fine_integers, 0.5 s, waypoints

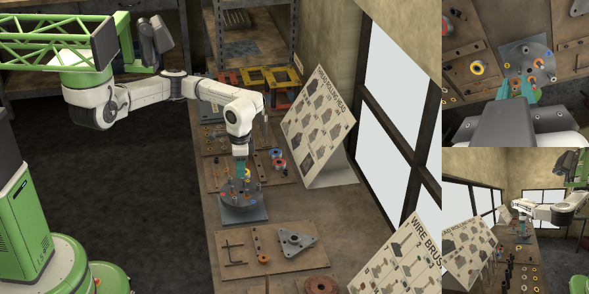R 725 128 934, -1 0 -100, 20 -98 0, 25. Base. Camera 944 -1156 1962, -17 80 -58, 98 18 -5
72535,12823,93406,31258,3124,-99,2461,0,0,0

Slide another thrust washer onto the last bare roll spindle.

73927,11854,92406,31302,3141,-1,10,-2,25,-2
